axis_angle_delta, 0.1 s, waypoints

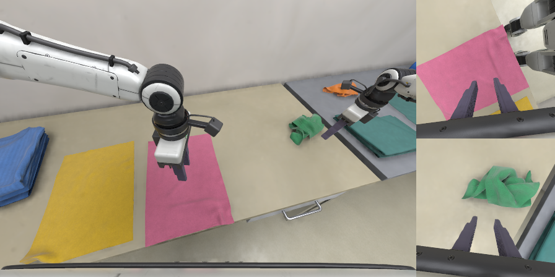R 573 -505 894, 14 3 -99, 55 -83 5, 41. L 362 70 973, 0 0 -100, -100 9 0, 39. Base. Head 0 50. Camera 147 0 1367, 64 0 -77, 0 -100 0

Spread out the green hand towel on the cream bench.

right position: 2.7 3.4 -0.1; rotation: 0.00 0.03 1.00 3.2
left position: 0.0 0.1 0.0; rotation: -1.00 0.03 0.09 0.1
base: 0.0 0.0 -2.9
head: -0.3 -0.1
